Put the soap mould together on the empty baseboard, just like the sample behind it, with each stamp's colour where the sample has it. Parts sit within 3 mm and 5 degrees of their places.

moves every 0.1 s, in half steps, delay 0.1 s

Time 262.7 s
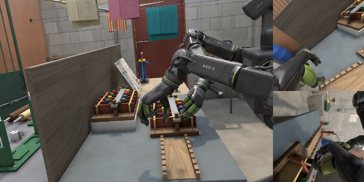C514 R543588474427568507492503400020t515529625i524564626m506563625r490543556l478542550e578511559 L509571427500600501599501490044t515483625i524423626m506424625r490460566l479460559e578536362

Ri500501500m500502500r500498507l501498506
Rr500500504l501499503
Rr500500503l500500502
Rr500500502l500500502
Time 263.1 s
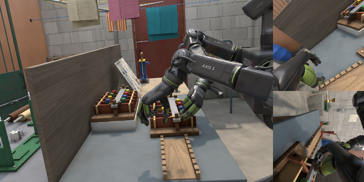C514 R543588474427568507492503400024t515527625i524567626m506566625r490541562l478540556e578511559 L509571427500600501599501490044t515483625i524423626m506424625r490460566l479460559e578536362

Rr500500502
Rr500500502
R502496502t500495500i500505500m501505500r500500502l500500502
R502478502t500487500i500513500m501513500
R502458500r500499501
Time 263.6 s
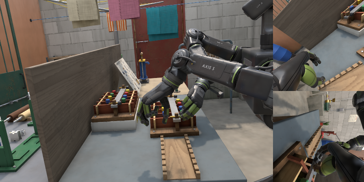C514 R543586474427568507492503400034t515523625i524571626m506571625r490541565l478539559e579509559 L509571427500600501600500490044t515483625i524423626m506424625r490460566l479460559e578536362

R504434500m500508500l501500501
R508418500e550424500
R518418501e556424496
R530434499e550440496
